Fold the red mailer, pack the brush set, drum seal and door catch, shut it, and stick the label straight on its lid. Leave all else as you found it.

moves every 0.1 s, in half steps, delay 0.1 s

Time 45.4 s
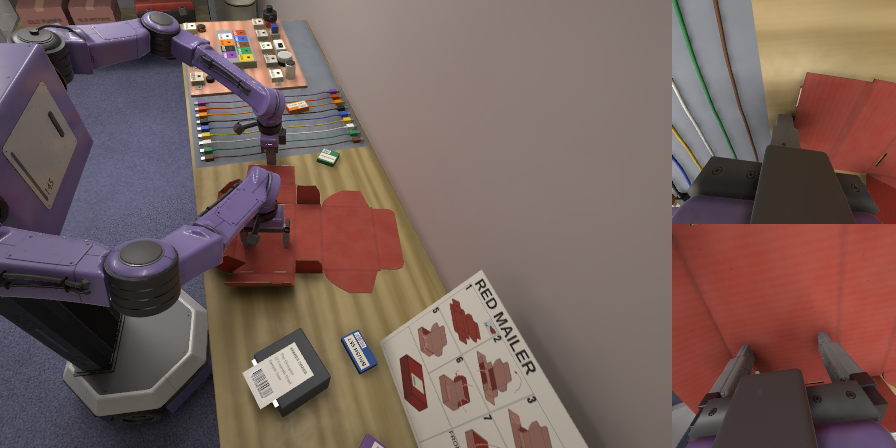C552 R475710388500600500600500506093e444627315 L471710465500600501504501400000e398633500

L505496493492500501500
L505488495488500500500
L503480494482500499500
L504470491478500500500
L505464487472500499500
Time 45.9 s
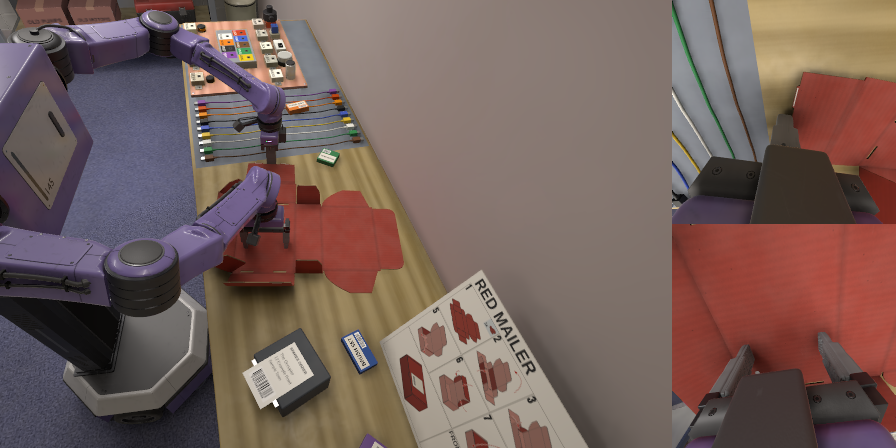C552 R475710388500600500600500506093e444627315 L471707464500600492504492400000e396632501

L506460481465500500500
L505456472462500499500e475504516
L506454458460500499500
L507452440460500499500
L508458414466500498500
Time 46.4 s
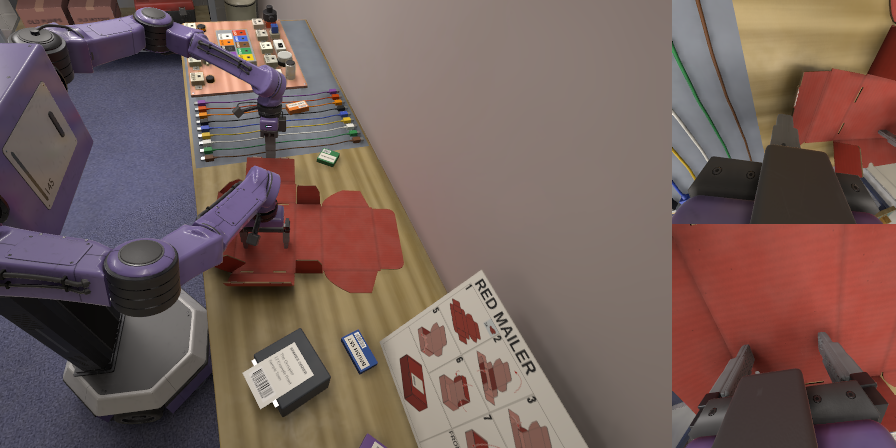C552 R475710388500600500600500506093e444627315 L471698459501595468504468405000e393632504

L510470392
L507466416486500499500e521498488
L506444481490500500500e497488504
L502452553490500500540e472490519
L500496602488500500540e463500524
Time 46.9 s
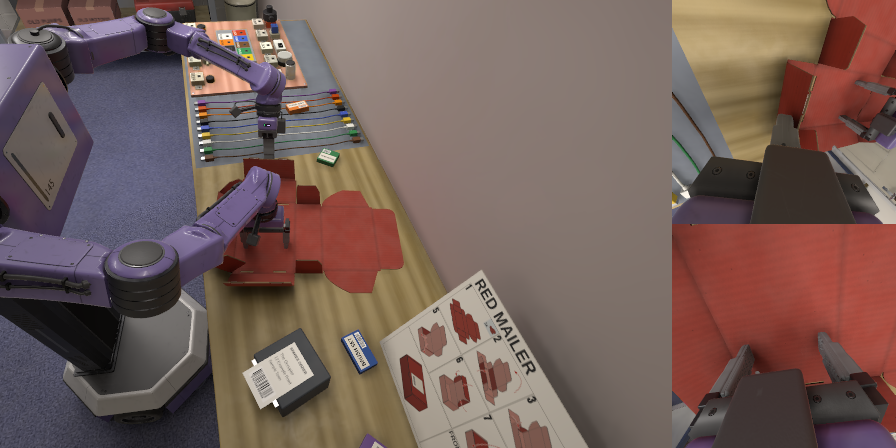C552 R475710388500600500600500506093e444627315 L471689449502591458504458409011e393631503

L500532602488500500540e470514517
L500538567492500501516
hold
hold
hold
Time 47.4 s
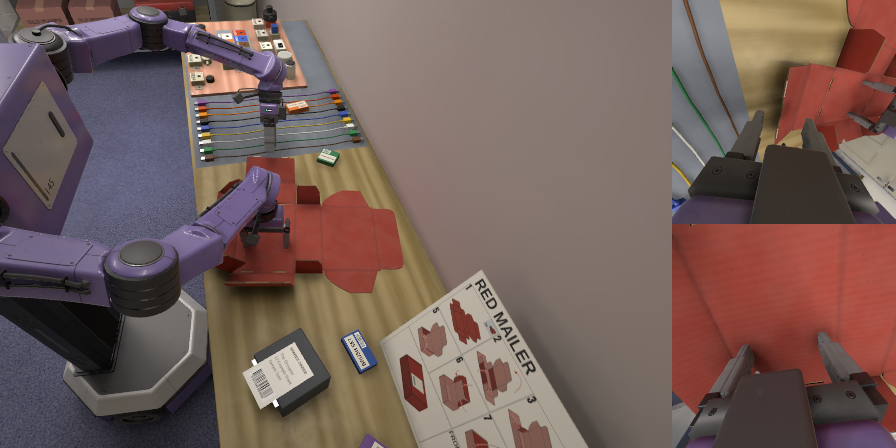C552 R475710388500600500600500506093e444627315 L471693462502588453504453412056e389632506

hold
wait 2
L506530491
L506556481
L504566476
L505550472
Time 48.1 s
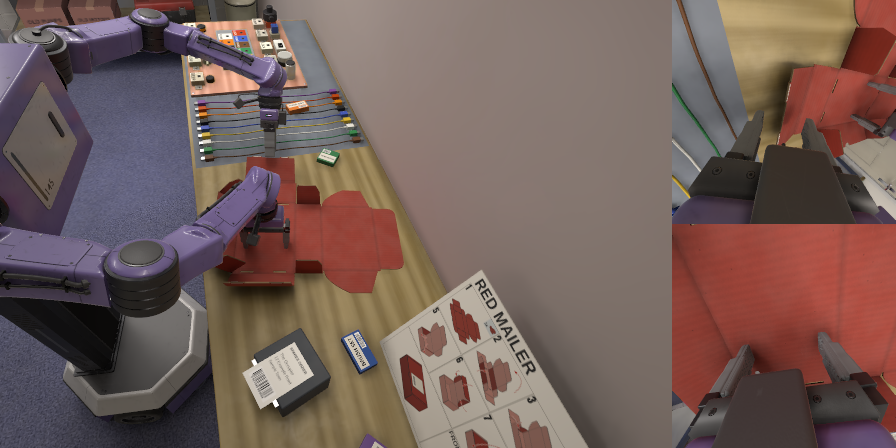C552 R475710388500600500600500506093e444627315 L471699459502588453504453412056e390634505

L506508458
L507470442e516494493
L507458449e513492494
hold
hold
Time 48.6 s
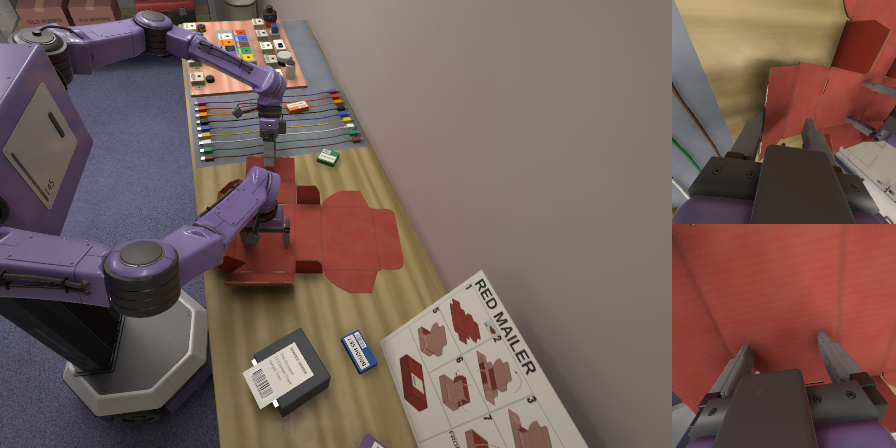C552 R475710388500600500600500506093e444627315 L471696451502588453504453412056e393634504

L503500496500500502460
L502502498500500502460
L504502499500500500460
L504504501500500500473
L504504501
